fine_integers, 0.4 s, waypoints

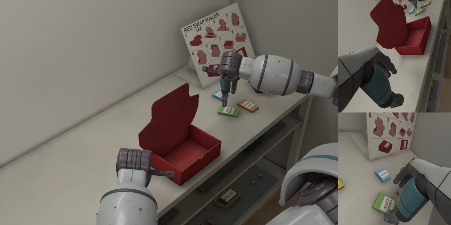R 812 -438 85, 0 0 -100, 43 -90 0, 82, tips 21 7 153, 30 109 155, 6 109 155. L 637 222 146, 6 3 -100, -72 69 -3, 60, tips 21 -18 153, 30 -98 155, 6 -99 154. Base. Camera -90 835 1154, 56 -57 -60, -71 -70 0
81239,-43764,8478,30630,6980,-73,8206,2091,662,15315,2963,10902,15457,590,10913,15482,63729,22167,14644,-12105,28236,-7,6045,2113,-1764,15320,3009,-9820,15473,618,-9879,15424,0,0,0

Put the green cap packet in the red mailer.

81099,-43621,7078,30552,7151,-167,7985,2091,862,15314,2964,10702,15457,590,10713,15482,63744,22135,14702,-12103,28233,-6,6118,2123,-1809,15308,3007,-9839,15474,623,-9861,15419,-5,18,9
